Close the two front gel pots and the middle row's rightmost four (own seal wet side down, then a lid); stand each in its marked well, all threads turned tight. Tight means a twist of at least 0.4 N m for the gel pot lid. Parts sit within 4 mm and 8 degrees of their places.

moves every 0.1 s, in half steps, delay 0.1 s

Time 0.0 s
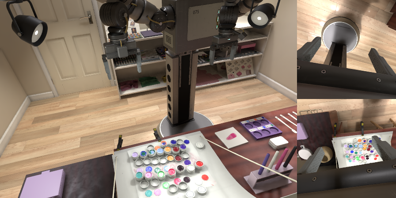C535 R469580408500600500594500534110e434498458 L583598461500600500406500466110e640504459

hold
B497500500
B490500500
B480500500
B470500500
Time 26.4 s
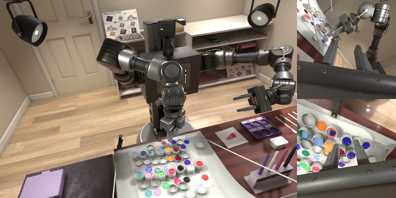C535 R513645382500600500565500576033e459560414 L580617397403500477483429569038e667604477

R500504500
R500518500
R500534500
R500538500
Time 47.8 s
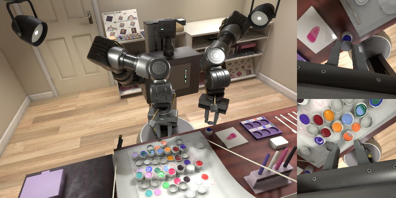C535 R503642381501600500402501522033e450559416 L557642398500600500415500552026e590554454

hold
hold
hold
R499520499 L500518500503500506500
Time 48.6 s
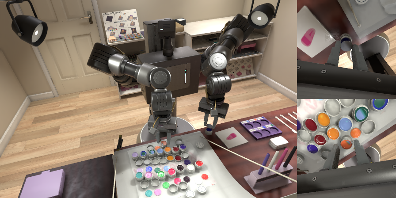C535 R503650381500600500402500522033e450563412 L556648398496600503415495553026e593558451

L500516503
L500510500
hold
R500500500500500500497
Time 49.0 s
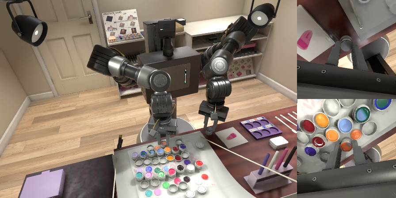C535 R502652381500600500402500522026e450564411 L556651399495600502415495553026e595560450

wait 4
L500500500500500500505
hold
hold
hold
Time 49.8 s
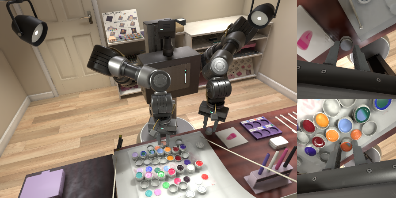C535 R502652381500600500402500522026e450565411 L556651399495600502415495553031e594560450

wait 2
R500494500 L501480501
R500484500 L501460501
R501468501 L501440501500500506500
R501454501 L503436500497500516510
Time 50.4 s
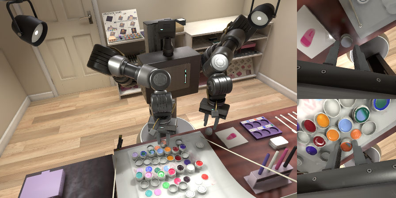C535 R502650381500600500402500522026e450564412 L556646399495600502415495552031e594558451

R501448501 L508440497490498537500
R506444500 L515448498486498557500
R528452501 L525456496484498569500e689552539
R554464503500504500500 L532460497482498573500e685576543
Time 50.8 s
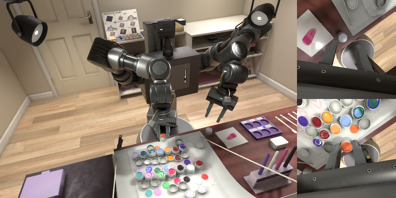C535 R503640381500600500402500522026e450559416 L558635398467594495419475553041e612557457

R581480506500514500500 L535464497482498573500e674598547
R601492508500524500500 L540466498481500575500e658618549
R612500510500530500500 L542470498482500573500e633628550
R612500510500532500500 L545470498482498573500e611634550
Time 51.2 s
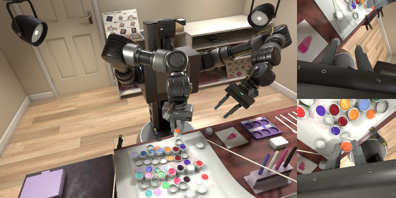C535 R520636382500600500406500533026e464557416 L565627398427566484439446558041e646575466

R611500509500532500500 L545470498482498573500e590636547
R612500507499530499500 L547468499482498573500e571634543
R612506510500526500500 L547470502483500566500
R605514509500522500500 L543474501486500557500
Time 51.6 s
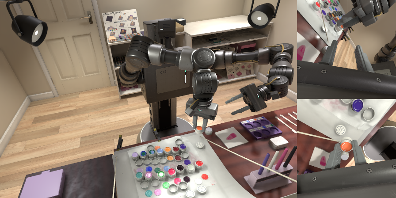C535 R543636384500600500415500553026e486561418 L575621398405521478469431565041e665601475

R582536507499514499500 L524486500492500536500
R555558504 L508496500
R527566500 L497498500499500504500
R507560498
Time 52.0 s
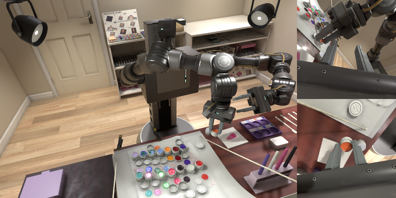C535 R558644386500600500420500560026e503569421 L579618398403500477484429569041e669615479

R500548500
R500532500
R500516500
R500504500500500500508
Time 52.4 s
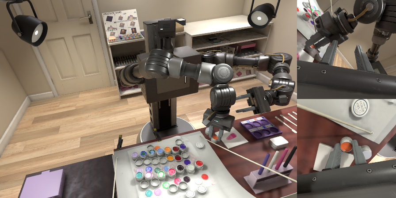C535 R559653385500600500420500560026e503575416 L579618398403500477484429569041e669615479

hold
hold
hold
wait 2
R500486500
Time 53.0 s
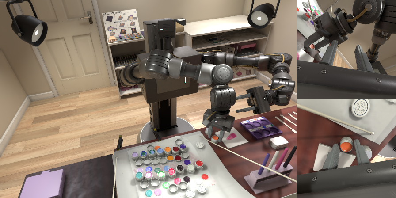C535 R559653385500600500420500560034e503575416 L579619398403500477484429569041e669615479

R500470500
R500448500
R494438500
R467452497e471462511
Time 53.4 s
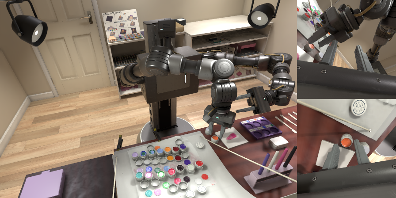C535 R559646385500600500420500560034e504573419 L579619398403500477484429569041e669615479

R437478495500496500500
R409494490500488500500
R396496489501480501503
R392492491501476501500
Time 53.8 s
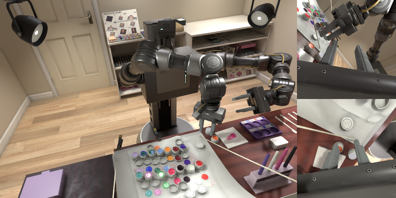C535 R545642384500600500417500555034e493566417 L579619398403500477484429569041e669615479

R389492491500474500500
R390494490500474500500
R389494488501474501500e402480503 L499500499
R390494490501474501500e410480510
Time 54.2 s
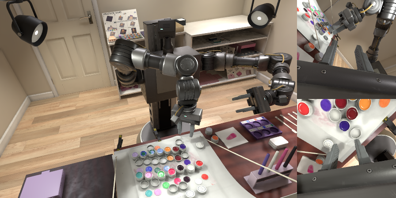C535 R523640382500600500408500539037e471562414 L579618398403500477484429569041e669615479

R390492490499474501500
R392494491499476501500
R398496491501478501500
R410504492501482501500
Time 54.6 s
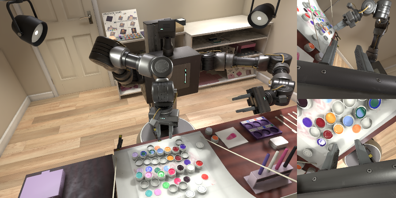C535 R501639380500600499403500523037e452558416 L579618398403500477484429569041e669615479

R427514494500488500500
R453524495499494501500
R476532497
R493524499
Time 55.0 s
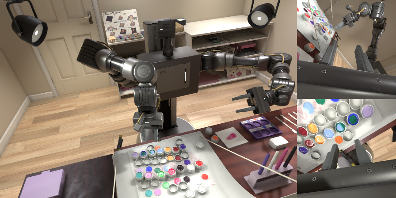C535 R488643378500600499401500515037e440560417 L579618398403500477484429569041e669615479

hold
hold
hold
R500518500501498499500
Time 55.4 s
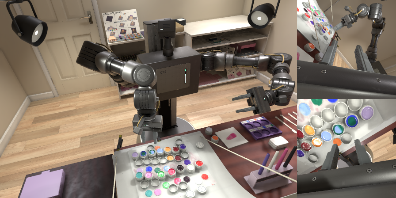C535 R488645378499600499401499515037e439561416 L579618398403500477484429569041e669615479

R500536500501496499500
R499544499
R499538499e492530479
R500528500e492528482
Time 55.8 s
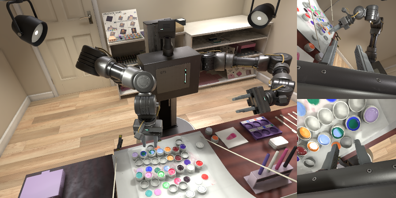C535 R488651378500600500401500513037e438564413 L579619398403500477484429569041e669615479

R500520500
R500510500
R500504500
hold
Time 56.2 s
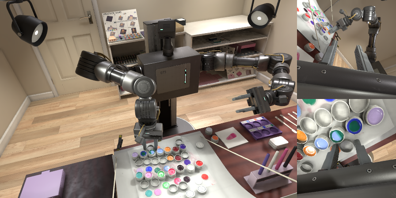C535 R488655378500600500401500513037e437569411 L579619398403500477484429569041e669615479

R500500500500500500490
hold
hold
hold
hold
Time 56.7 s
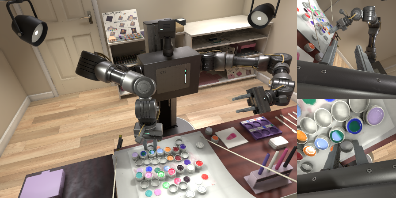C535 R488655378500600500401500513030e437569411 L579619398403500477484429569041e669615479

hold
R500492500 L477500495
R500482500 L453500490
R500468500 L439500487e478490461
R499458501 L444498487
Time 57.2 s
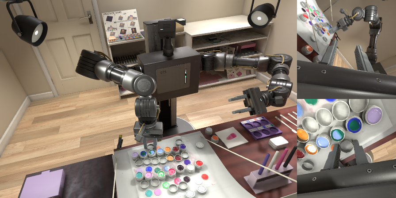C535 R488653378500600500401500513030e437568411 L573619396403500477484429569041e668615476

R499448501 L454498491
R504442501501500499500 L464500492
R526442504505502488500 L480500495
R549446512512506475500
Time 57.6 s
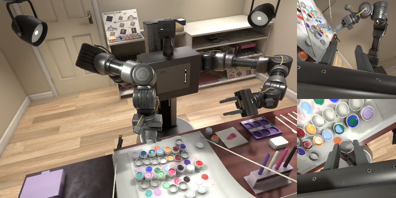C535 R489642378501600500401501513030e438563415 L564618394403500477484429569041e664614469

R572452516521510457500
R587456520527512443500 L500500500
R597462521531514436500e436568475
R600466521531514433500e435586468
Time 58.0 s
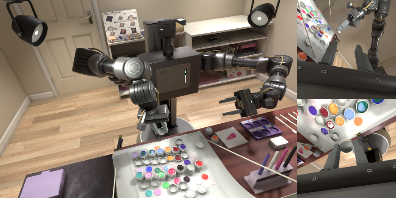C535 R504632382532594513407528522030e433566414 L564618394403500477484429569041e664614469

R600470521531514433500e437604465
R601470519531516433500
R601472519532516432500
R600470518532516432500
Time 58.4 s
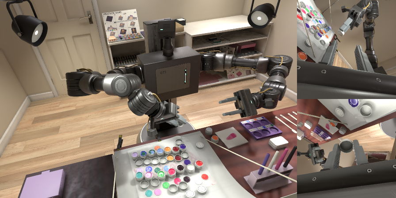C535 R524626386570567526429558540030e422585407 L564619394403500477484429569041e664614469

R597472518532516432500
R593472517531516433500
R586474516530514438500e513616477
R574478513526512445500
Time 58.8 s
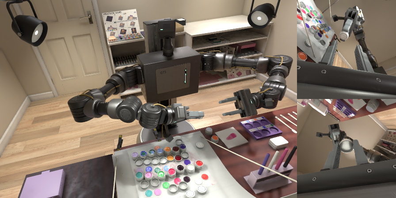C535 R544621389593524527464572560030e419610400 L564618394403500477484429569041e664614469

R559486513517510464500
R544496511509506481500
R526496507
hold
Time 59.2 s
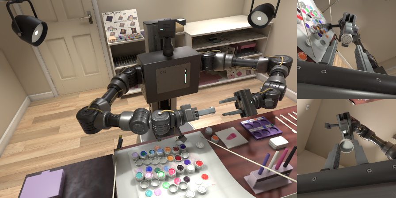C535 R555618392597500523483571569030e426625397 L564619394403500477484429569041e664614469

hold
hold
L474498496
L453498490
L446498488
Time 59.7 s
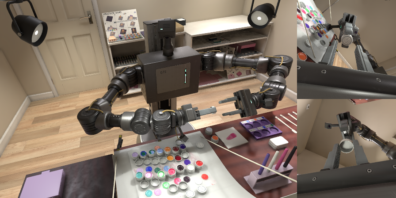C535 R555618392597500523483571569030e426625397 L563618394403500477484429569041e663614468

L460500491
L480500495
hold
L500498500
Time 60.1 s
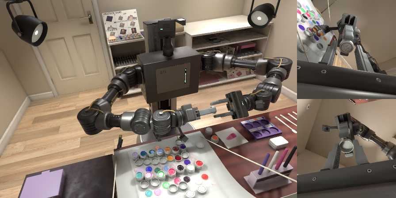C535 R555618392597500523483571569030e426625397 L554618392403500477484429569041e659614462

R500500500 L499498501500500500460
hold
hold
hold
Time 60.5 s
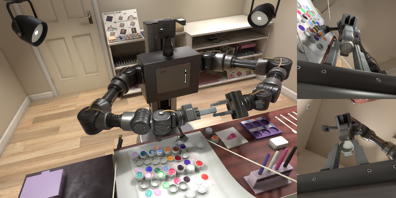C535 R555618392597500523483571569030e426625397 L554618392403500477484429569031e659614462

hold
hold
R500500500500500500511
hold
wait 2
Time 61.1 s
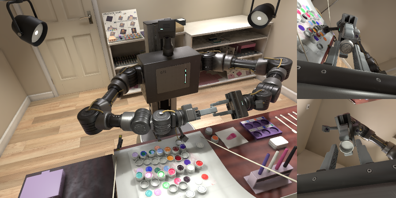C535 R555618392597500523483571569041e426625397 L554618392403500477484429569030e659614462

R490500499
R473500494
R450500490499500499500 L511504502501500490500
R436502488496500499500 L529508507506500473500e510442525
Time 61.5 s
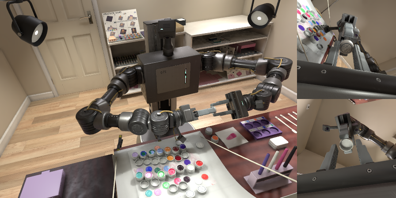C535 R552619391597500523483571569041e424625398 L554618392403500477484429569030e659614462

R436506493476502500500 L537518512510500453500
R449508500446504500500 L535528515515500436500
R463510505426506498500e457464520 L521536516518500424500
R469516507418508498500e459466522 L504540514519500420500
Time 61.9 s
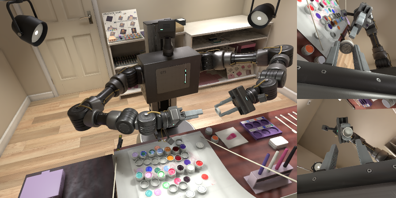C535 R539620390598506520486589544041e412622403 L561624395411541479456436562030e657593467

R471516508418508498500 L489540512519500420500
R471518511418508501500 L483540509519500420500
R475518513418508501500 L485538508517500421500e346378468
R477520517416508500500 L486534509517500421500
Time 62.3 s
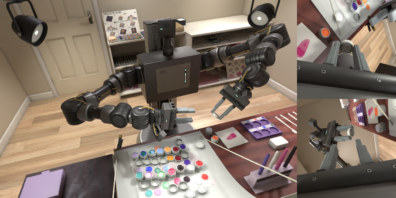C535 R534623392599513510488599496041e406619407 L559631396440579487430456556030e642573462

R478518518418508498500 L489530509516498420500
R480516519418508498500 L490530508517500418500
R483516519419508500500e474506520 L489532506515500436500
R483518519419506500500e478512518 L487538505508500464500
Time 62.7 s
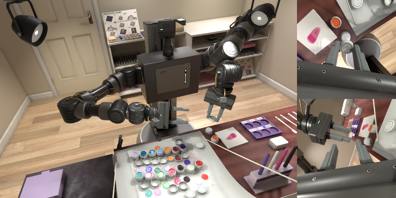C535 R530627395599513496487581443041e400620411 L558637398490599498415493553030e605555457

R484516521416508500500e478520518 L492536503504500487500
R487516520416508500500
R484516521416508500500
R483514522419506500500
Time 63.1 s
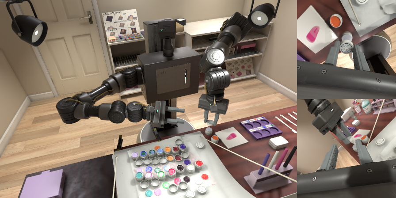C535 R527630399599507485483537408041e395623415 L556642398500600500415500552030e591555454

R485512519436506499500
R493506510466504499500
hold
hold
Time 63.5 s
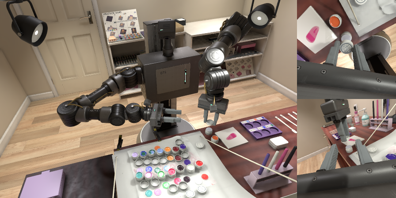C535 R524632402598500479479502402041e393630418 L556642398500600500415500552030e591555454

hold
L500510500502500513500
L503522500506500527500
L506528500509500535500e585534480
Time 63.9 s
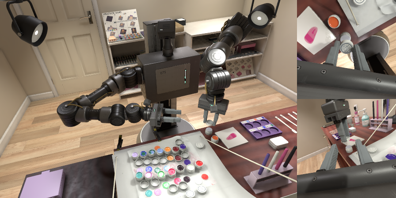C535 R524632402598500480480502402041e393631418 L556643399495600501415495552030e593556453

L504526498509500532500
L501524499505500521500
L501524499
L503518500
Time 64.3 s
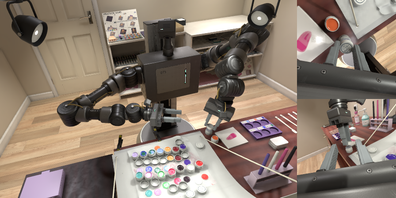C535 R524632402598500480480502402041e393630418 L557649398476597506418477552030e608564449

L501510501
L499506501
hold
L497500500
